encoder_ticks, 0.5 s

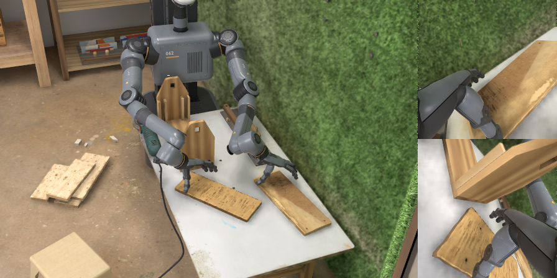R joints 65 25 -42 48 100 -85 -111, 673 -63 335, 26 26 -93, -64 77 4, 96, tips 17 -30 111, 31 123 112, 6 125 112, -20 125 110. L joints 63 16 -45 38 17 -97 120, 736 247 331, 14 3 -99, 2 -100 -2, 96, tips 17 31 111, 31 -126 110, 6 -128 110, -20 -127 107. Torso joints 88. Base. Camera 2218 -427 1711, -78 20 -59, 24 97 1
2792,2335,1573,2589,3188,1078,784,96,17,-30,111,31,123,112,6,125,112,-20,125,110,2770,2228,1537,2484,2237,946,3415,96,17,31,111,31,-126,110,6,-128,110,-20,-127,107,88,0,0,2048

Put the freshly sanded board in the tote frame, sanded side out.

2813,2278,1571,2474,3174,1087,721,96,17,-30,112,30,117,117,6,120,117,-19,117,115,2781,2194,1514,2396,2242,1011,3427,96,17,32,111,31,-124,111,6,-124,114,-19,-119,114,88,0,0,2048
